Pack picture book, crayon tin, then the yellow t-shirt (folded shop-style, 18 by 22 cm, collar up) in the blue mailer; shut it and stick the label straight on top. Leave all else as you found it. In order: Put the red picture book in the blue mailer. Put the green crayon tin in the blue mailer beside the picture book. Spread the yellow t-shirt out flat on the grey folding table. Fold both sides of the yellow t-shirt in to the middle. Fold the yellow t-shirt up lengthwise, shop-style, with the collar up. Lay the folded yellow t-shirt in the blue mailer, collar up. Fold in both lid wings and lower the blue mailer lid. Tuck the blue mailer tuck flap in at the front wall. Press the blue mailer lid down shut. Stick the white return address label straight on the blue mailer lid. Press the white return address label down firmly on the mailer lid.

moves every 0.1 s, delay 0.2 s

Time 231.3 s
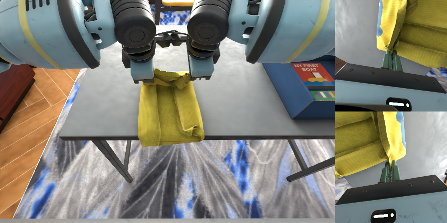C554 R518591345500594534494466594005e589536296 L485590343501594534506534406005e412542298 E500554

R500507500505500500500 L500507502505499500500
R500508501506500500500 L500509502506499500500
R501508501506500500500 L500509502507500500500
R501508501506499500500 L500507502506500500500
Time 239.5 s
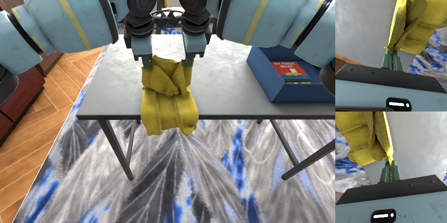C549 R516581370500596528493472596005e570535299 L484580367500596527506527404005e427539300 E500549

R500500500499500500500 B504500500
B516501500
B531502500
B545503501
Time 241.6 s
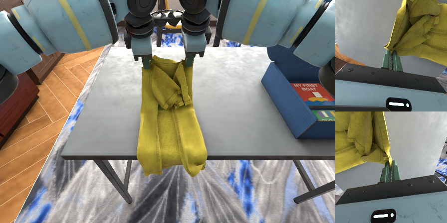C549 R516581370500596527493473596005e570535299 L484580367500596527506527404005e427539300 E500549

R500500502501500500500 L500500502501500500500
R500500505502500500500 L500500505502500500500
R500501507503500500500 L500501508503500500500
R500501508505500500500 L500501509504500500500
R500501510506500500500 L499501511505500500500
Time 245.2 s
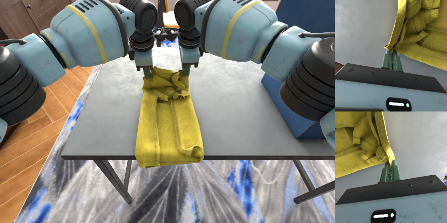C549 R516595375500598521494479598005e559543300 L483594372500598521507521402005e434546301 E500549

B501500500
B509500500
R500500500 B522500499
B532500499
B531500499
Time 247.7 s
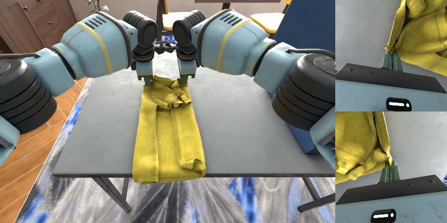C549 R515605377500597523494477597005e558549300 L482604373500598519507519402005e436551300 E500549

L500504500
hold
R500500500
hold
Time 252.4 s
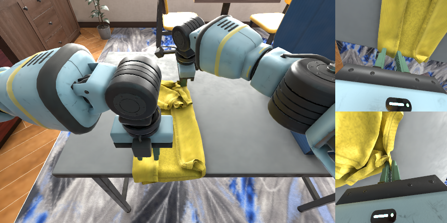C549 R514608377500597524494476597005e557551300 L488598298500600500600500500029e411553297 E500549

L504511499500500500504
L504513499
L504513498
L504512498
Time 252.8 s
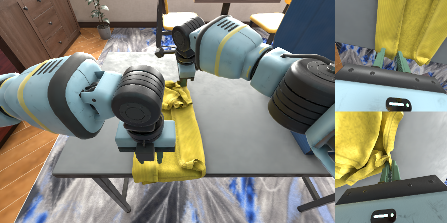C549 R514608377500597524494476597005e557551300 L489602297500600500600500500033e412555297 E500549

L504511498500500500504
L503508499
L502505500
L501503500
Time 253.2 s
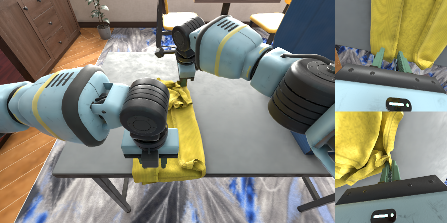C549 R514608377500597524494476597005e557551300 L491608297500600500600500500037e414558297 E500549

hold
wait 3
L498500500500500500494
L497500500500500500490
L497500500
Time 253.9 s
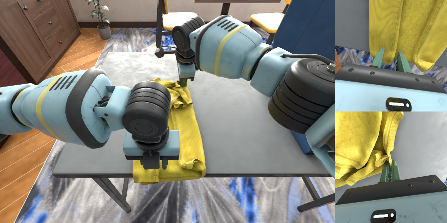C549 R514608377500597524494476597005e557551300 L492609296500600500600500500037e415559297 E500549

L497501500500500500492
L496501500
L496500500500500500494
L496500500
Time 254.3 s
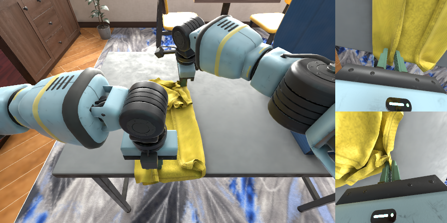C549 R514608377500597524494476597005e557551300 L491609297500600500600500500019e413559297 E500549

L497500500500500500496
L497500500
L497500500500500500495
L497500500
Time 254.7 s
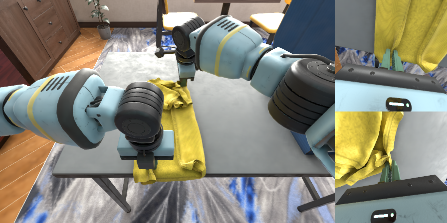C549 R514608377500597524494476597005e557551300 L489609297500600500600500500008e412559296 E500549

L498500500
hold
hold
hold
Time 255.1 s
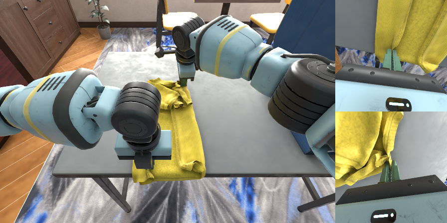C549 R514608377500597524494476597005e557551300 L488609297500600500600500500003e411559296 E500549

L500499500
L501497500
L502495500e502493502
L503495500
L504497500500500502500
L504499500500500504500
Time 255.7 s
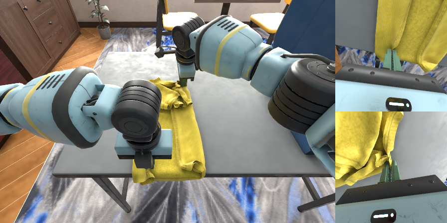C549 R514608377500597524494476597005e557551300 L488607296500600500600500500003e411558296 E500549

L505500500500500504500
L506500500500500504500
L507499500500500504500
L507499500500500503500
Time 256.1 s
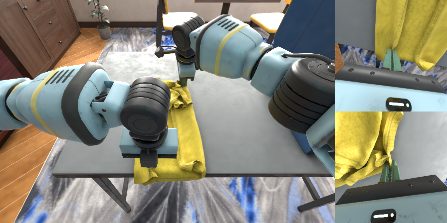C549 R514608377500597524494476597005e557551300 L490606296495600500600505500003e415556297 E500549

L505500500500500503500
L503500500
hold
hold
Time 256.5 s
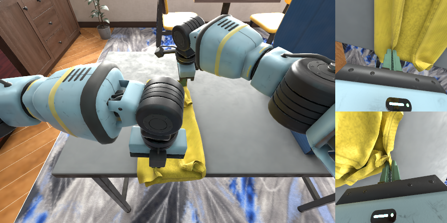C549 R514608377500597524494476597005e557551300 L493606296490600500600510500003e421555299 E500549

hold
hold
L501500500500500500516
L502500500
L505499500
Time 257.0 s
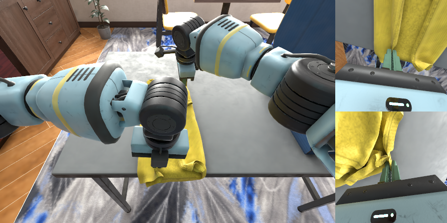C549 R514608377500597524494476597005e557551300 L493606296490599500599510500003e421555299 E500549

L506498500
L505493500500500498500
L503489501500500496500
L504486502500500494500
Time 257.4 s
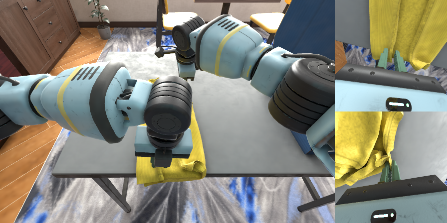C549 R514608377500597524494476597005e557551300 L495606296490599500599510500019e423555299 E500549

L506486503500500493500
L510490505500500495500
L513497506500500498497
L519501508
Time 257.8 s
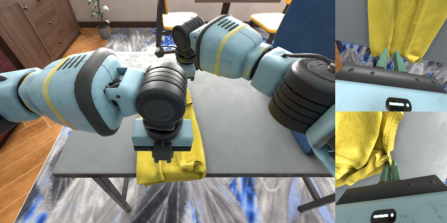C549 R514608377500597524494476597005e557551300 L497600297499600500600501500019e421554299 E500549

L524502509
L526502510
L525502509
L521503508
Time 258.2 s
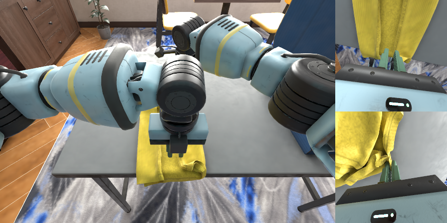C549 R514608377500597524494476597005e557551300 L506600301499600500600501500016e428554300 E500549

L517505506e515498500
L511509504
L507513502
L504513501
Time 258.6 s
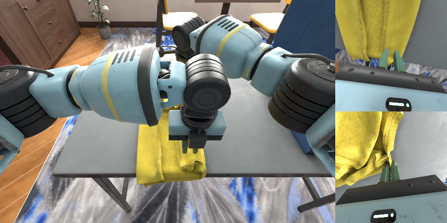C549 R514608377500597524494476597005e557551300 L515602304499600500600501500016e437554300 E500549

L502510500
L500506498
L498502495
L497500492
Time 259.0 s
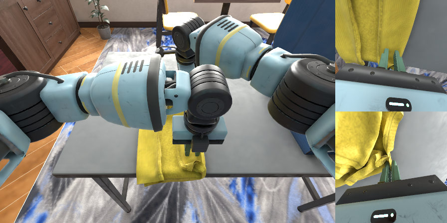C549 R514608377500597524494476597005e557551300 L516607304499600500600501500016e439556300 E500549

L497500490
L496500489
L495500489
L495501488
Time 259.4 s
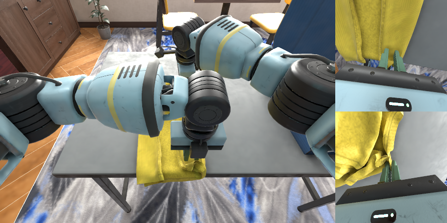C549 R514608377500597524494476597005e557551300 L515607301500600500600500500016e438557300 E500549

L495501488500500500497
L495500488
L495500489
L497500493
